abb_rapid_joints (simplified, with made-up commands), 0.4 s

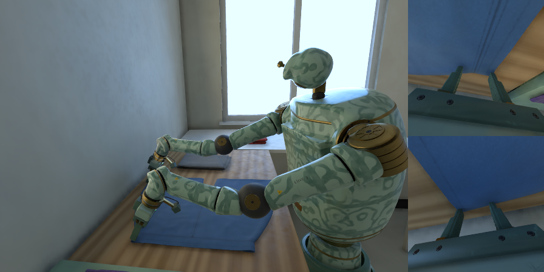R joints 76 -1 40 38 128 79 147, 755 -376 798, 45 -10 -89, 22 97 0, 55. L joints 71 -7 -33 44 42 -86 41, 731 44 804, 46 -9 -88, 22 98 1, 55. Torso joints 232. Base. Camera 531 719 1298, -5 -96 -26, -100 7 -5
T_ROB_R: MoveAbsJ [75.9,-0.5,40.3,38.1,127.6,78.6,146.6], v10, fine, tool0;
T_ROB_R: g_MoveTo 55.0;
T_ROB_L: MoveAbsJ [71.4,-6.9,-33.0,44.3,41.6,-85.8,40.8], v10, fine, tool0;
T_ROB_L: g_MoveTo 54.9;
Set_torso [231.8];
Set_base [0.0,0.0,0.0];

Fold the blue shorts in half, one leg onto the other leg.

T_ROB_R: MoveAbsJ [76.2,-0.1,40.6,36.4,127.8,77.3,147.4], v20, fine, tool0;
T_ROB_L: MoveAbsJ [71.6,-7.1,-33.2,43.1,41.3,-84.6,40.2], v20, fine, tool0;
